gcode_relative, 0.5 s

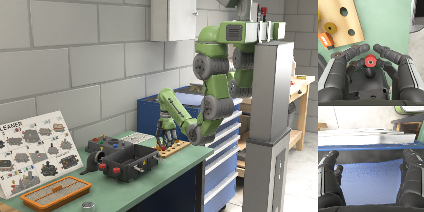R 421 -561 1060, 0 0 -100, 0 100 0, 126, tips 18 -74 147, 18 74 147, -18 74 147, -18 -74 147. L 384 55 864, -1 -1 -100, -97 25 1, 5, tips 18 11 144, 18 -10 143, -18 -20 146, -18 19 146. Base. Camera -571 1535 1480, 55 -81 -23, -83 -56 1

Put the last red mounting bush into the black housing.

T1 G91 G1 X0.4 Y0.0 Z-0.1
T2 G91 G1 X80.6 Y44.8 Z20.1 A-0.3 B-0.2 C-0.4 S0.0
T2 M100 (thumb) 0.0 -20.1 -8.1
T2 M100 (index) 0.0 27.6 -12.5
T2 M100 (middle) 0.0 27.2 -14.6
T2 M100 (ring) 0.0 -27.3 -14.5
